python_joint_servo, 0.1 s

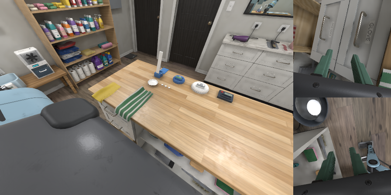R joints -15 117 -25 128 59 -28 -30, 240 -459 799, 0 -1 -100, -100 0 0, 31. L joints 0 85 -57 131 -35 -71 23, 248 452 770, 69 33 -64, 68 0 73, 41. Torso joints 453. Base. Head 35 46. Camera 152 46 1369, 57 40 -72, 57 -82 0
right.servo_j([-0.267, 2.039, -0.437, 2.235, 1.037, -0.492, -0.523])
right.gripper.move(0.031)
left.servo_j([0.004, 1.480, -0.987, 2.292, -0.617, -1.240, 0.395])
left.gripper.move(0.041)
torso.move(0.453)
base.move(0.000, 0.000, 0.000)
head.move(0.612, 0.804)

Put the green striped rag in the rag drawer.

left.servo_j([-0.014, 1.387, -0.995, 2.275, -0.797, -1.347, 0.432])
